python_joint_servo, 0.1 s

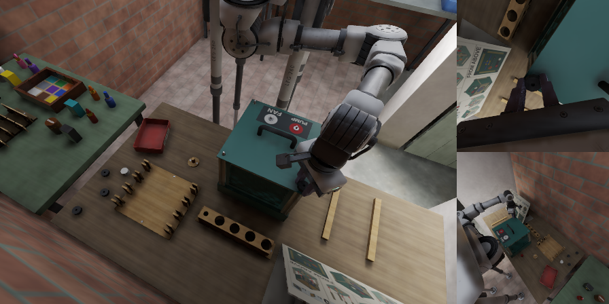R joints -103 95 81 114 81 96 32, 549 316 250, 0 0 -100, -70 -71 0, 25. Torso joints 671. Base. Camera 842 236 748, -50 -22 -84, -44 90 3
arm.servo_j([-1.799, 1.665, 1.411, 1.995, 1.418, 1.678, 0.566])
arm.gripper.move(0.025)
torso.move(0.671)
base.move(0.000, 0.000, 0.000)

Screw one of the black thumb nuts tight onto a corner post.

arm.servo_j([-1.794, 1.640, 1.392, 1.995, 1.434, 1.706, 1.102])
arm.gripper.move(0.020)
